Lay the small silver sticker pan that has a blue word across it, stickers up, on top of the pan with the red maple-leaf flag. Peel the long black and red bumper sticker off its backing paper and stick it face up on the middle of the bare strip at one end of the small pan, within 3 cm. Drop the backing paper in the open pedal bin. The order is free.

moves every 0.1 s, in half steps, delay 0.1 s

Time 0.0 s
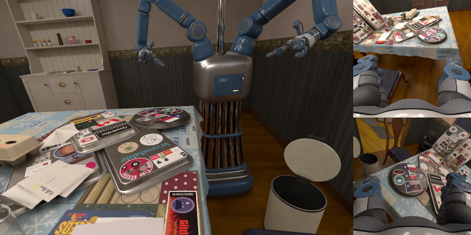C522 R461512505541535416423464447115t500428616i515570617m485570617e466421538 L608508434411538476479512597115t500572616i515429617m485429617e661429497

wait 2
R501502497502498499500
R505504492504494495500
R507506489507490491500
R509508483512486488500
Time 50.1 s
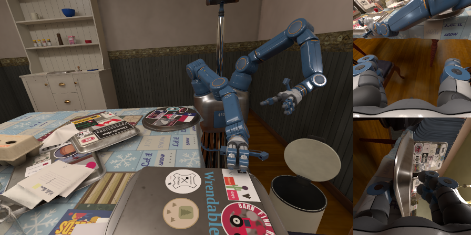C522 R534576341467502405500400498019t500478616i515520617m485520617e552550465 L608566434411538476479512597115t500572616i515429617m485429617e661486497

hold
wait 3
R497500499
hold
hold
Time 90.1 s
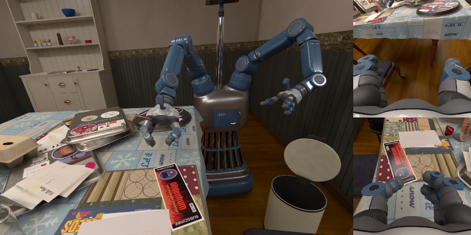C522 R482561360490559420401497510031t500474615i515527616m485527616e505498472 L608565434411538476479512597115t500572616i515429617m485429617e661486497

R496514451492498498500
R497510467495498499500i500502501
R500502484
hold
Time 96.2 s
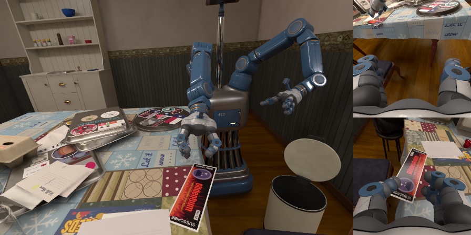C522 R509564350485553416401487509039t500468616i515530617m482529617e529504465 L608565434411538476479512597115t500572616i515429617m485429617e661486497

R516500511501496537500
R516502511501496537500
R518502510501496537500
R516502511501496537500
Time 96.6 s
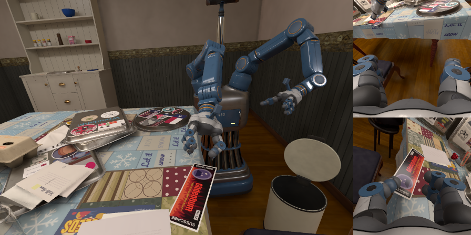C522 R513565352474548416409459505039t500468616i515530617m484530617e542505466 L608566434411538476479512597115t500572616i515429617m485429617e661486497

R516500511501496537500
R516502511501496537500
R516502511501494537500
R515502510500494535500
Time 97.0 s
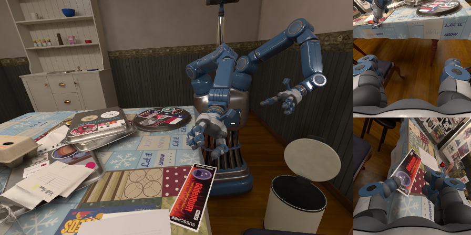C522 R516565354465541416422438502040t500468616i515530617m484530617e557512467 L608566434411538476479512597115t500572616i515429617m485429617e661486497

R515500510500496535500
R516502511501496537500
R516502511501496537500
R514502512501496537500
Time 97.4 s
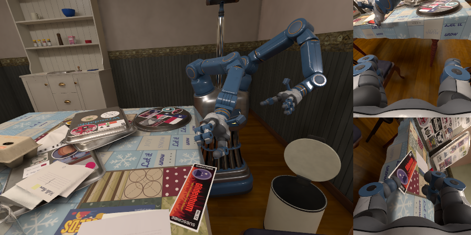C522 R520566356458530414445417498040t500468616i515530617m484530617e569522470 L608566434411538476479512597115t500572616i515429617m485429617e661486497

R516502511501496537500
R518500510501494537500
R516502511501494537500
R513504511500496535500
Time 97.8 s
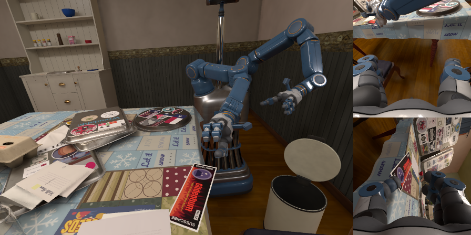C522 R524566358455519413470405495040t500468616i515530617m484530617e577537475 L608566434411538476479512597115t500572616i515429617m485429617e661486497

R513508511501496532500
R509516507501496521500
R502522503501498509500e493538509
R501526502500500504500e496512500
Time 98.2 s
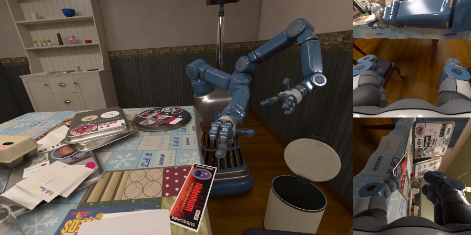C522 R527568360454509412493400493040t500468616i515530617m484530617e580553480 L608566434411538476479512597115t500572616i515429617m485429617e661486497

R501526502e499488494
R499526503499502503500
R499528503
R499538503e491494489
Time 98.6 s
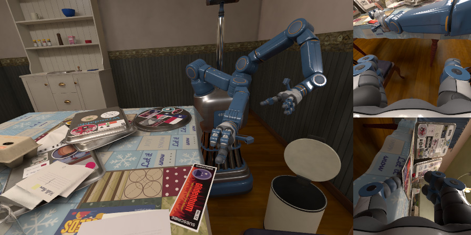C522 R527574361454508412495400493040t500468616i515530617m484530617e579553479 L608565434411538476479512597115t500572616i515429617m485429617e661486497

R498532501e490494492
R500516500e494498494
hold
R500500500500500500500
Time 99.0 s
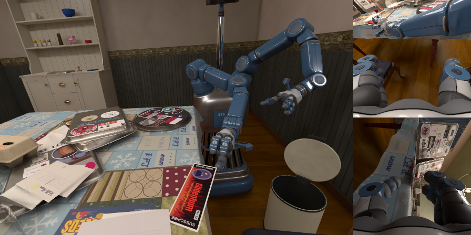C522 R527580361454508412496400493040t500468616i515530617m484530617e577552478 L608566434411538476479512597115t500572616i515429617m485429617e661486497

hold
hold
R493498492t500504500i500495500m500495500
R487498482e477488481
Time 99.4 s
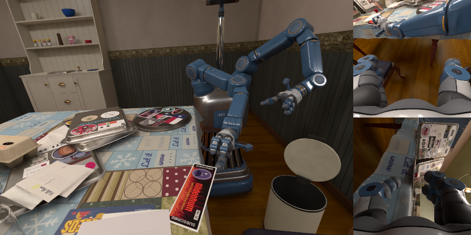C522 R527580361454508412496400493040t500468616i515530617m484530617e577552478 L608565434411538476479512597115t500572616i515429617m485429617e661486497

R479500473t500504500i500495500e463480473
R473500467499498503500t500504500i500496500m500496500e451478469
R472498465t500503499i500497499m500497499e445480467
R472498465t500501500i500498500m500498500
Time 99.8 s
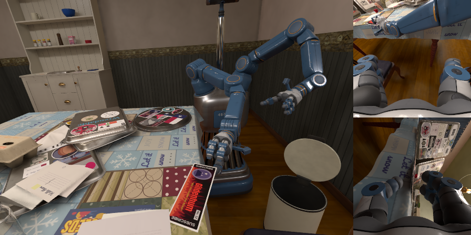C522 R522580355454507411496400494031t500472616i515525618m484526617e569548472 L608566434411538476479512597115t500572616i515429617m485429617e661486496

R479498473t500502499i500497499m500498499
R487498482t500506498i500495498m500495498
R494498490t500500501i500499500m501500500
Rt500502499i500498499m500498499
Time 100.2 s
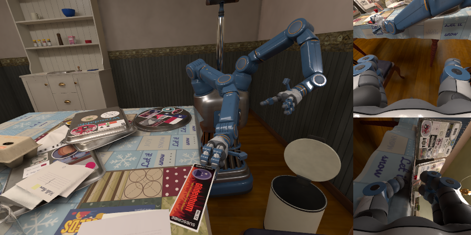C522 R518580349454507411497400494025t500475615i515522617m484523617e559546467 L608566434411538476479512597115t500572616i515429617m485429617e661486497

Rt500498501i500502501m500502501
R501500502t500499501i500502501
Rt500500501i500499501m500500501
Rt500503501i500496501m500497501
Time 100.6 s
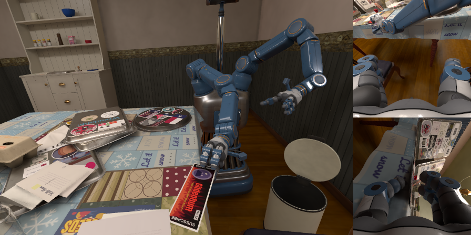C522 R517580349455507411497400494025t500475615i515522617m485523617e558546466 L608566434411538476479512597115t500572616i515429617m485429617e661486497

Rt500504500m500496500
Rt500505500i500495500m500495500
Rt500505500i500494500m500495500
Rt500505500i500494499m500495500
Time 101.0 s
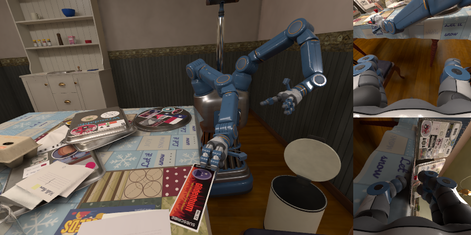C522 R517580349455507411497400494017t500479616i515518618m485519617e558546466 L608566434411538476479512597115t500572616i515429617m485429617e661486497

Rt500505500i500493502m500495500
Rt500505500i500493502m500494501
Rt500505500i500492501m500493503
Rt500505500i500493498m500493501
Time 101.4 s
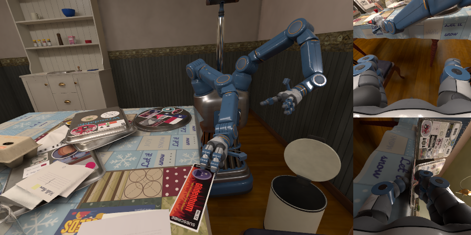C522 R517580349455507411497400494007t500485616i515513621m485515619e558546466 L608566434411538476479512597115t500572616i515429617m485429617e661486497

Rt500505500i500494498m500492499
Rt500505500
Rt500503498m500496499
Rt500507495i500495498m500495498
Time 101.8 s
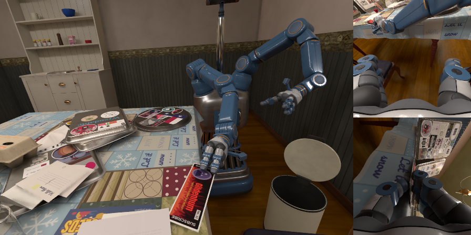C522 R517580349455507411497400494000t500488617i515508620m485509620e558546466 L608566434411538476479512597115t500572616i515429617m485429617e661486497

Rt500510492i500490495m500491496
hold
Rt500510493i500490495
hold
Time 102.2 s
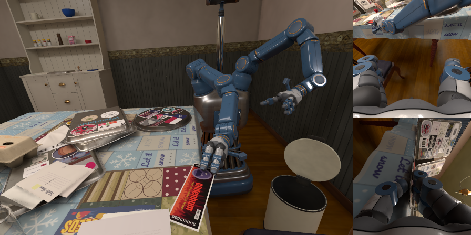C522 R517580349455507411497400494000t500489616i515507619m485508620e558546466 L608566434411538476479512597115t500572616i515429617m485429617e661486497

hold
R509498523497500502500
R518496545493500504500e563498527
R524490560490504506500e568480532
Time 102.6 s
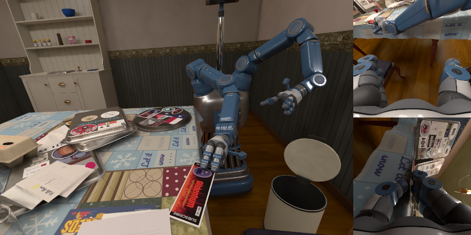C522 R519580352455505411498400496000t500489615i515507619m485508620e561547468 L608566434411538476479512597115t500572616i515429617m485429617e661486497

R523488566490512506500e560470527
R522486559490520506500e541464518
R519484547491530505500
R513482541491534505500
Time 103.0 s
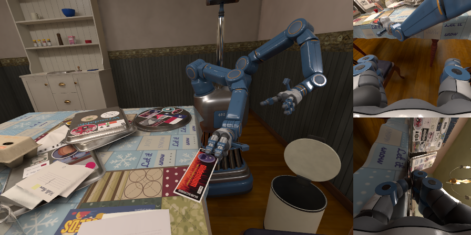C522 R524578365445496416503400503000t500489615i515506619m485508620e574542473 L608565434411538476479512597115t500572616i515429617m485429617e661486497

R511486542492534507500
R512484544492534507500
R511484545494534506500
R506492552495534503500
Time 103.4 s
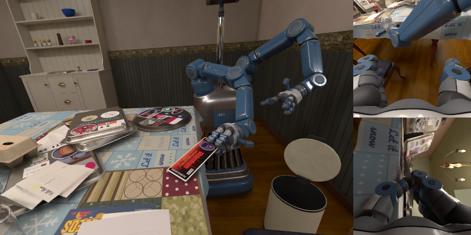C522 R527574374426488433509401507000t500489615i515506619m485508620e576538474 L608566434411538476479512597115t500572616i515429617m485429617e661486497

R499498561498536501500
R493502567500536500500e509496507
R489506572499534498500
R486510574501534497500m500494497
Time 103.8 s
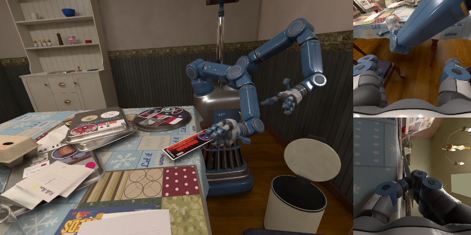C522 R527574388412487455512401506000t500489615i515506619m485508620e577536475 L608565434411538476479512597115t500572616i515429617m485429617e661486497

R488510573501534497500
R489512567501532495500
R489516556502528492500
R492518533503516489500
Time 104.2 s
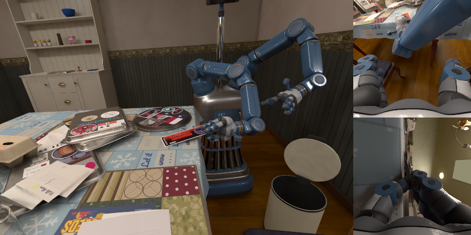C522 R525577403403491477509400502000t500489615i515506619m485508620e578534476 L608566434411538476479512597115t500572616i515429617m485429617e661486496

R497518511502506487500e499492498
R501512502501502490500e503496501
R500504500
hold
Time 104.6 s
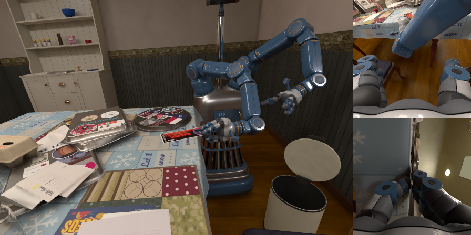C522 R524580406402498482502400500000t500489615i515506619m485508620e578532475 L608566434411538476479512597115t500572616i515429617m485429617e661486497

hold
Rt500508495i500493496m500495497 L504502502493502500500t500498500i500503500m500503500
Rt500503498i500498499m500498499 L508504502483502499500t500492500i500509500m500509500
Rt500499500i500501500m500501500 L512506504475504497500t500488500i500512500m500512500
Rt500498500i500502498m500501497 L515508505469504495500t500489500i500511500m500511500
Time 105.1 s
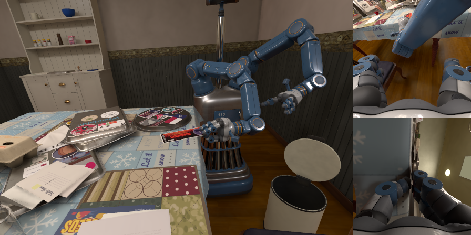C522 R524581406402498482502400500000t500489615i515507619m485509620e578532475 L609566434411537475480518596114t500569616i515433618m485433618e662486497

R511500503t500498500i500504498m500500496 L516508504467504496500t500489499i500511499m500511499
R522500506t500497500i500503498m500505499 L517508506467506496500t500489500i500511500m500511500
R532500507t500494500i500508499m500510500 L516506507466506497500t500489500i500511500m500511500
R537498508t500487500i500511499m500514500 L515506505467504496500t500489500i500512500m500512500
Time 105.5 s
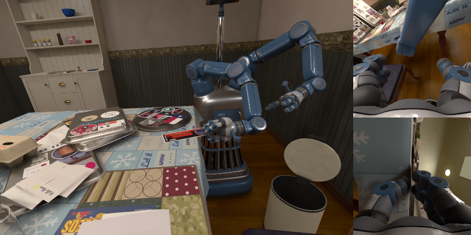C522 R526581406402498482502400500000t500487615i515509617m485509617e578532476 L612568435411533470485542590086t500555616i515447617m485447617e667489499

R533498508t500484501i500517501m500516500 L512506504475504497500t500489500i500511500m500511500
R524500504t500488500i500515501m500513500 L508504502483504499500t500489500i500512500m500512500
Rt500493500i500511501 L504502500t500488500i500512500m500512500
R503498501 Lt500488500i500512500m500512500
